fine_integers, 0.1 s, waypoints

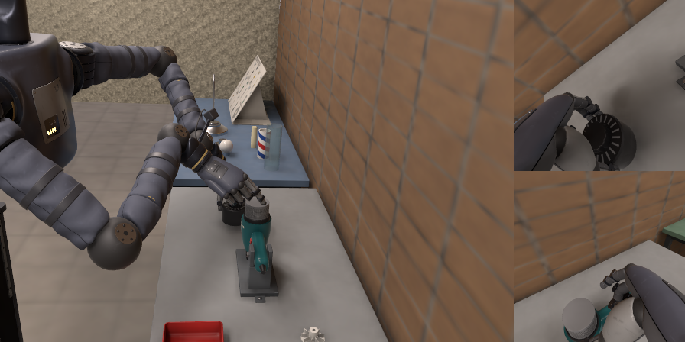R 533 98 208, 41 50 -76, 78 -63 0, 58, tips 15 -3 124, 15 96 125, 6 44 74, -10 40 66, -21 39 60. L 483 331 53, 0 0 -100, -96 -26 0, 69, tips 15 -5 124, 24 -88 125, 6 -88 125, -10 -43 56, -22 -42 51. Camera 612 -1001 735, -5 92 -39, 100 8 5
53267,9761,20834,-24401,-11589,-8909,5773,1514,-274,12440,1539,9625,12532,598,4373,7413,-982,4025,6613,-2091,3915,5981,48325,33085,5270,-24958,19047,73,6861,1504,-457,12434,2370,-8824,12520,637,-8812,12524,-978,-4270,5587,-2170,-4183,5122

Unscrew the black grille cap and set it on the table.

53344,9718,20944,-24367,-11590,-8939,5809,1519,-277,12437,1544,9632,12530,598,4371,7349,-1019,4023,6657,-2123,3908,6029,48343,33134,4580,-24876,19159,-44,5410,1695,-3497,12117,2172,-7262,12429,680,-7558,12347,-1016,-4323,5588,-2131,-4186,5134
